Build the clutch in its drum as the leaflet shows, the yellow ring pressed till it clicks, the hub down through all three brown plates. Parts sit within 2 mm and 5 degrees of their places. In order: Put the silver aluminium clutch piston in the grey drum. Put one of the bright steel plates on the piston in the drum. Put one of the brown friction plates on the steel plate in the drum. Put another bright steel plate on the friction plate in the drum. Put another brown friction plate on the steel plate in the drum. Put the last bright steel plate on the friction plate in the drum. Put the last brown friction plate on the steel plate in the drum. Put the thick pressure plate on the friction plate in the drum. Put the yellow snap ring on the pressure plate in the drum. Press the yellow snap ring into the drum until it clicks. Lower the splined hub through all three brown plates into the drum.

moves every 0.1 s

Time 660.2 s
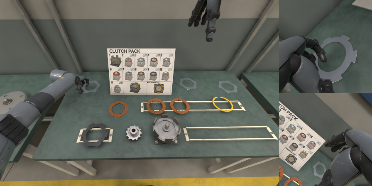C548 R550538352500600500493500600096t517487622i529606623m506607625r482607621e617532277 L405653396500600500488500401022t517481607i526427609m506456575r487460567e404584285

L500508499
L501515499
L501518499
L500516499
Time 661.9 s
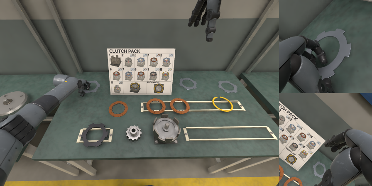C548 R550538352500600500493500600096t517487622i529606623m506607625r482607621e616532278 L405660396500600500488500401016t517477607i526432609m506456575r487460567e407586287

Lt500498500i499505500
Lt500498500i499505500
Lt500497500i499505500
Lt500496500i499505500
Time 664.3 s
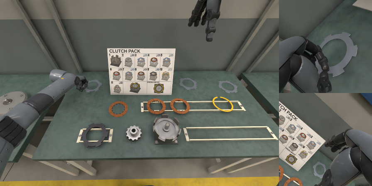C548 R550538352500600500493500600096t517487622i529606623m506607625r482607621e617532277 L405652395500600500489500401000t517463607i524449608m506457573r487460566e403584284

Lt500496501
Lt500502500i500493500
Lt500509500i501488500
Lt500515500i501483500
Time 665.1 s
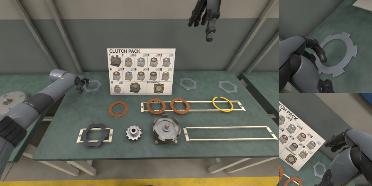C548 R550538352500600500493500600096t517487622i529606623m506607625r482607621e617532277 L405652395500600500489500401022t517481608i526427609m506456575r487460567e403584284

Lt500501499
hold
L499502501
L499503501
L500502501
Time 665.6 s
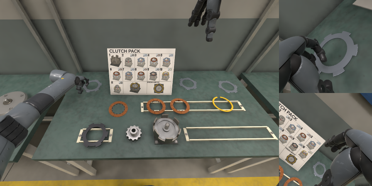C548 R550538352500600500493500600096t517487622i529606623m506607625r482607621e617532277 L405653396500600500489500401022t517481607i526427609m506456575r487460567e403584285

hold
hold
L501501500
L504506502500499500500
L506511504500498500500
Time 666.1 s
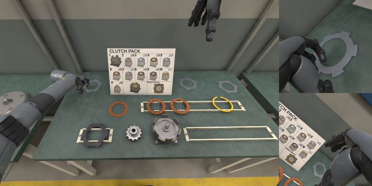C548 R550538352500600500493500600096t517487622i529606623m506607625r482607621e617532277 L406654396500600500489500401023t517481607i526427609m506456575r487460567e405585285

L507514504500498500500
L506514504500498500500
L503512502
L500509500
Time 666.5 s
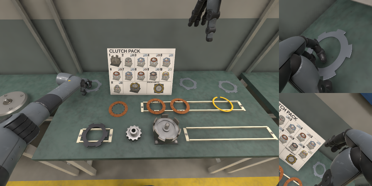C548 R550538352500600500493500600096t517487622i529606623m506607625r482607621e616532277 L408660398500600500492500400023t517481607i526427609m506456575r487460567e410587288

L500505499
L500503499i500500501
hold
Lt501498501i500502501
Lt501496501i500504501
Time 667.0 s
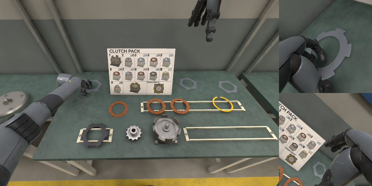C548 R550538352500600500493500600096t517487622i529606623m506607625r482607621e616532277 L408660398500600500492500400021t517480607i526428609m506456575r487460567e410587288

Li499505500
Lt500496500i499505500
Li500505500
Li500505500
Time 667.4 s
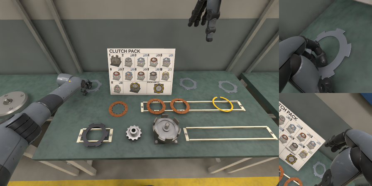C548 R550538352500600500493500600096t517487622i529606623m506607625r482607621e616532278 L408660398500600500492500400014t517476607i526434609m506456575r487460567e410587289

Lt500498500i500505500
Lt500497500i500504500
Lt500496501i500504501
Lt500496501i500500501
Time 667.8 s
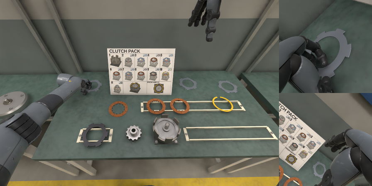C548 R550538352500600500493500600096t517487622i529606623m506607625r482607621e616532277 L408660398500600500492500400009t517473607i525439609m506456575r487460567e410587288

Lt500496500
Lt500498500i500498500
Lt501494498i500508497m500500499r500500499
Lt502486495i499516492m500500497r500500497
Lt503480491i499521487
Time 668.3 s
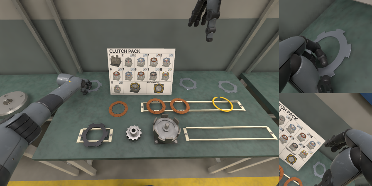C548 R550538352500600500493500600096t517487622i529606623m506607625r482607621e616532278 L408660398500600500492500400007t517472607i525439609m506456574r487460566e410587289

Lm500500497r500500497
Lt503478489i498521486m500500497r500500497
Lm500500497r500500497
Lm500500497r500500497
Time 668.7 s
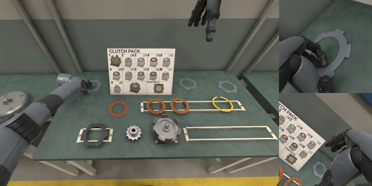C548 R550538352500600500493500600096t517487622i529606623m506607625r482607621e616532278 L408660398500600500492500400007t517471607i525439609m506456570r487460562e410587289

L499503499
L499496499m500500497r500500497
L498488499
L499480500
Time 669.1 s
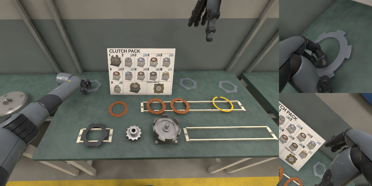C548 R550538352500600500493500600096t517487622i529606623m506607625r482607621e617532277 L408658397500600500492500400007t516471608i525439610m506456567r487460559e409586287

L500477500t505479489m500500497r500499499
L501484500
hold
Li498522485m500499499r500499499
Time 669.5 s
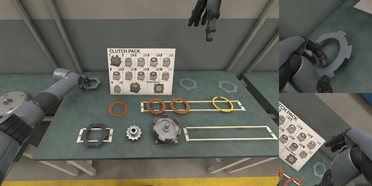C548 R550538352500600500493500600096t517487622i529606623m506607625r482607621e616532278 L408652398500600500492500400007t516471608i525439610m506456564r487459558e406585286

L500500500
hold
L500497499i498522484r500499499
L501489498501501500500
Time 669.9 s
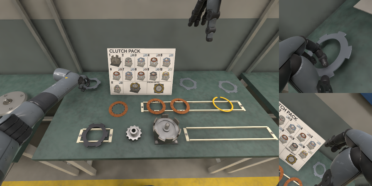C548 R550538352500600500493500600096t517487622i529606623m506607625r482607621e617532277 L408652397500600500492500400007t516471608i525439611m506455563r487458557e406585286

L502481495502502499500
L508478483503502499500
L515480469503502499500
L522486458503502498500e467501460
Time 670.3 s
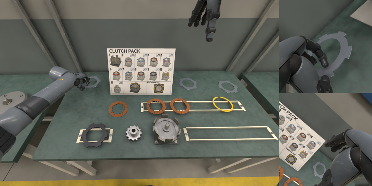C548 R550538352500600500493500600096t517487622i529606623m506607625r482607621e617532277 L412644390501600503489503401007t516471608i525439611m506455563r486458556e396585276

L525491452502502498500
L529496451502503498500
L532497454502503498500
L536497458502502499500
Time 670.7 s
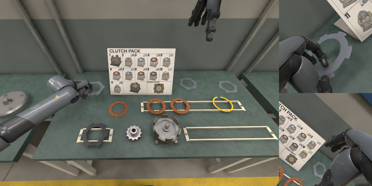C548 R550537352500600500493500600096t517487622i529606623m506607625r482607621e617532277 L423641371503600507486508401007t516471608i525439611m506455563r486458556e386586260

L540496461502502499500
L543496464502502498500
L545496468502502498500t506479490i498522483
L547496471502503499500
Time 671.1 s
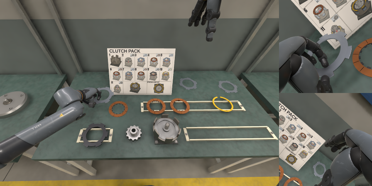C548 R550537352500600500493500600096t517487622i529606623m506607625r482607621e617532277 L441639356505599511484511402007t516471608i525439611m506455563r486458556e385591251

L549497473502503499500
L548497474502502499500e511516499
L547496473502502499500
L548495473502502498500
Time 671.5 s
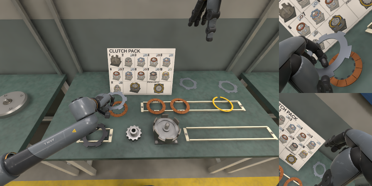C548 R550538352500600500493500600096t517487622i529606623m506607625r482607621e616532277 L462638344506599514480515403007t516471608i525439611m506455563r486458556e390598250

L548496474502502498500
L548496473502502499500
L548496473502502499500
L548496473502503499500e525518506
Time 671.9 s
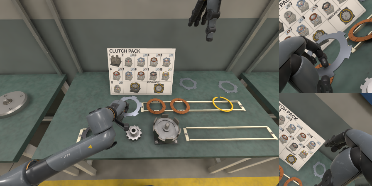C548 R550537352500600500493500600096t517487622i529606623m506607625r482607621e616532277 L483636333508598517478518404007t516471608i525439611m506455563r486458556e400608250

L548496473502503499500e526517507
L548495474502502499500e529517507
L548496474502502498500e532517507
L548496473502502498500e533515506
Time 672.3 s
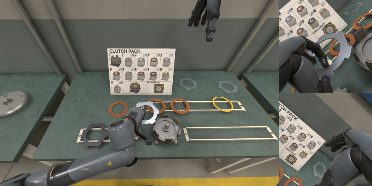C548 R550538352500600500493500600096t517487622i529606623m506607625r482607621e617532277 L504634321510598519475521406007t516471608i525439611m506455563r486458556e413615254

L546496473502502499500
L544496475502503499500
L539498478502502499500
L527503484501501499500
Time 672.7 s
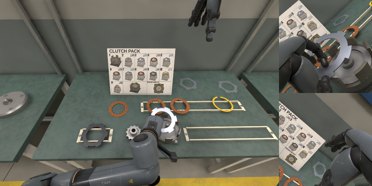C548 R550538352500600500493500600096t517487622i529606623m506607625r482607621e616532277 L523633311512597522473525407007t516471608i525439611m506455563r486458556e427620255

L516508491
L507507496500501499500
hold
hold
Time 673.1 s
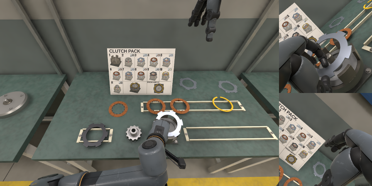C548 R550538352500600500493500600096t517487622i529606623m506607625r482607621e616532277 L528635308513597522472525407007t516471608i525439611m506455563r486458556e430621254

L499500500
hold
hold
L500504500501501501500
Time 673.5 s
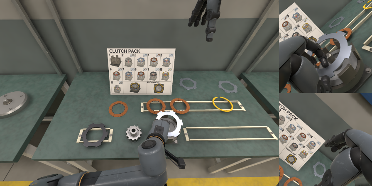C548 R550538352500600500493500600096t517487622i529606623m506607625r482607621e616532277 L527636308513597522472525407007t516471608i525439611m506455563r486458556e430621254

L500509500500501502500e497498503
L499511500
L500511499t507479490i499522482
L500512499
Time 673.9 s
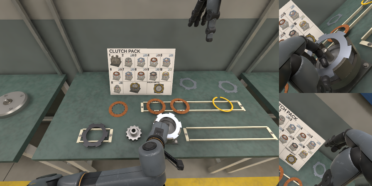C548 R550538352500600500493500600096t517487622i529606623m506607625r482607621e617532277 L527641308511597522471524408007t516471608i525439610m506455563r486458556e429621255

L500512499
L499511499
L499509499
L499506499
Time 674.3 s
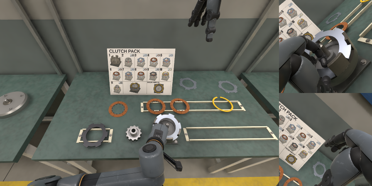C548 R550538352500600500493500600096t517487622i529606623m506607625r482607621e616532277 L527645308512597522471525408008t516472609i525440609m506455563r486458556e428621253

Lt506483492i499517489
Lt502494497i500506497
Lt500501500i500499501
Li500498500
Lt500503500i500498500
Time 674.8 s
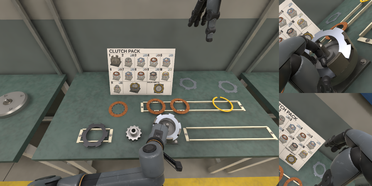C548 R550538352500600500493500600096t517487622i529606623m506607625r482607621e616532277 L527645308512597522471525408008t517472609i525439610m506455563r486457556e428621253

Lt500504500i500497500
Lt500505500i500496500
Lt500502500
hold
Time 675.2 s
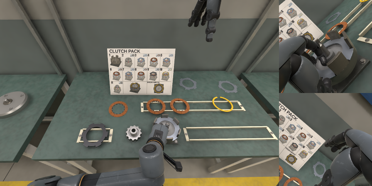C548 R550538352500600500493500600096t517487622i529606623m506607625r482607621e616532277 L527645308511597522471525408015t517476609i526435609m506455563r486457556e428621253

hold
Li500499500
Lm500501500
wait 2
L498491499
L497480499t500502499i500495500m500501502r500501502
L491471503500502500500t500506499i501491500m500501506r500501505e495496508
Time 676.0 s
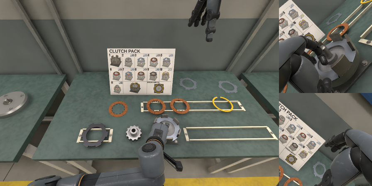C548 R550538352500600500493500600096t517487622i529606623m506607625r482607621e617532277 L527641308511597522471525408015t517476609i526433609m506456564r486458557e428621254

L482470510499504501500i501493500m500500509r500501505e486493512
L469481520497506503500t501504500m500500508r500501505e473488510
L459493527497509503500t501501500m500500506r500501505e461482507
L454499531497510503500m500500503r500501505e455477506
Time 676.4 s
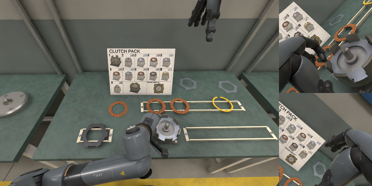C548 R550538352500600500493500600096t517487622i529606623m506607625r482607621e616532277 L514633316510598518462521410023t517482608i526426609m506457573r487459563e417616258

L454501531496510503500
L455503531496510503500
L456505531497510504500
L455508531497510504500
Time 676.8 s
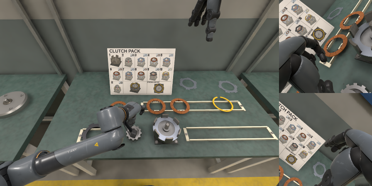C548 R550537352500600500493500600096t517487622i529606623m506607625r482607621e617532277 L495634329508599511447514416023t517481608i526426609m506457574r487460566e400604260

L456511530497510503500
L456512530496510503500
L456512531496510504500
L457513531496510504500
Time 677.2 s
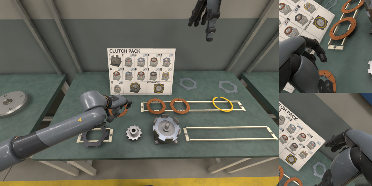C548 R550537352500600500493500600096t517487622i529606623m506607625r482607621e617532277 L476639342504600505434506425023t517481608i526426609m506456574r487460566e390590263

L457514530496509503500
L461519526497508502500
L467524522498506502500
L478524515499503501500
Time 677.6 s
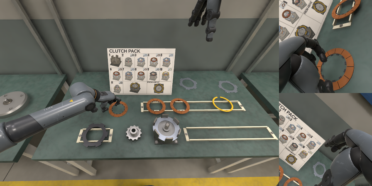C548 R550538352500600500493500600096t517487622i529606623m506607625r482607621e617532277 L459647353500600500426500433023t517481608i526426609m506456574r487460566e388582267

L488521508
L495513503
L499505500
hold
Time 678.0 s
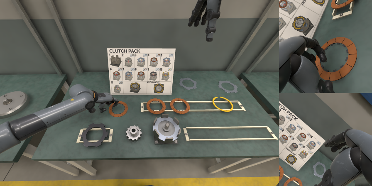C548 R550538352500600500493500600096t517487622i529606623m506607625r482607621e617532277 L455653356500600500425500434023t517481608i526426609m506456574r487460566e389584268

L500500499
L500501500
L500509500500501501500
L500518500
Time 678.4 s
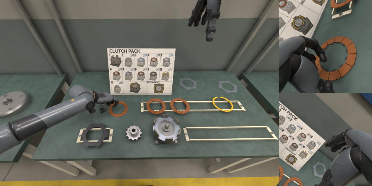C548 R550538352500600500493500600096t517487622i529606623m506607625r482607621e617532277 L455655356500600500425500434023t517481608i526426609m506456574r487460566e389585268

L500519500
L500515500
L500508500
hold
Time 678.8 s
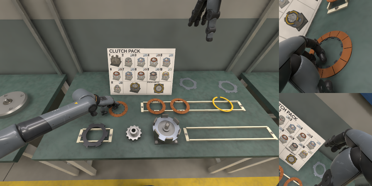C548 R550537352500600500493500600096t517487622i529606623m506607625r482607621e616532278 L455660356500600500424500435023t518481608i526427609m506456574r487460566e391587269

hold
Lt500497500i500502500
Lt500495500i500505500
hold
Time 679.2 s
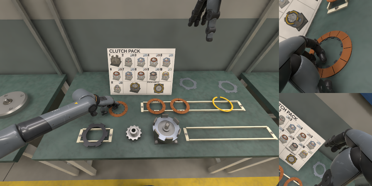C548 R550538352500600500493500600096t517487622i529606623m506607625r482607621e616532277 L455660356500600500424500435020t518480607i526428608m506456574r487460566e391587269

Li500504500
Li500504501
Lt500498501i500504501
Lt500497501i500504501
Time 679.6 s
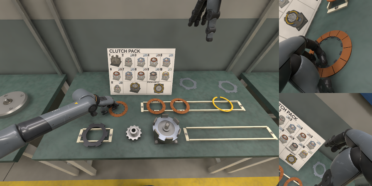C548 R550537352500600500493500600096t517487622i529606623m506607625r482607621e616532278 L455660356499600500424500435015t518477607i526434608m506456574r487460566e391587269

Lt500497500i500504500
Lt500496500i500505500
Li500505500
Lt500497501i500499501
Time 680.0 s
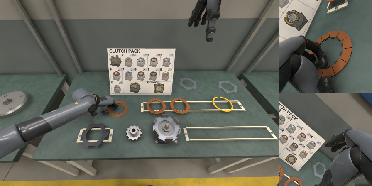C548 R550538352500600500493500600096t517487622i529606623m506607625r482607621e616532277 L455660356499600500424500435009t518473607i525439608m506456574r487460566e391587269

Lt500501500i500500501
Lt500493498i499507497m500500499r500500499
Lt502486494i499515492m500500497r500500497
Lt503479491i499519488
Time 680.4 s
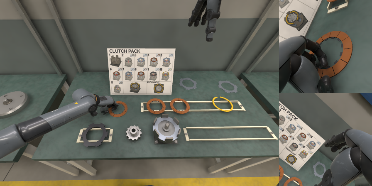C548 R550538352500600500493500600096t517487622i529606623m506607625r482607621e616532278 L455660356500600500424500435008t517472607i525439609m506456573r487460565e391587269

Lm500500497r500500497
Lt503478490i498521487m500500497r500500497
Lm500500497
Lm500500497r500500497
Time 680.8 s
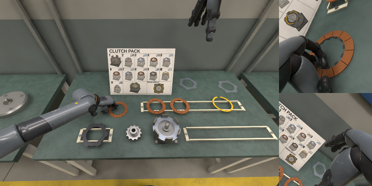C548 R550537352500600500493500600096t517487622i529606623m506607625r482607621e616532278 L455660356499600500424500434007t515472608i525439609m506456569r487460561e391587269

L499502500
L499496500m500500497r500500497
L499488500
L500480500
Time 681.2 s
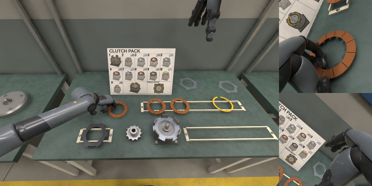C548 R550538352500600500493500600096t517487622i529606623m506607625r482607621e617532277 L455657355499600500424499434007t514472608i525440609m506456566r487460558e391586268

L500478499t507478488m500499498r500499499e494488501
L500485500e496491501
L500494500e498496500
Lm500499499r500499499
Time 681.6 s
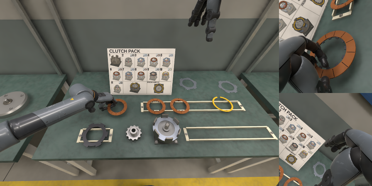C548 R550538352500600500493500600096t517487622i529606623m506607625r482607621e616532277 L455652356499600500424499435007t515472608i525440610m506455564r487459557e389583269

hold
L501499500
L504491497500500498500
L509483495500501497500
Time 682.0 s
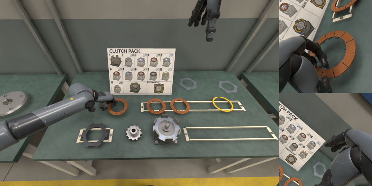C548 R550538352500600500493500600096t517487622i529606623m506607625r482607621e617532277 L457649355501600500424501435008t515471608i525440610m506455564r487458557e388582268

L516475491500503496500
L523472487500504495500
L532475482501504494500
L540481479501504494500
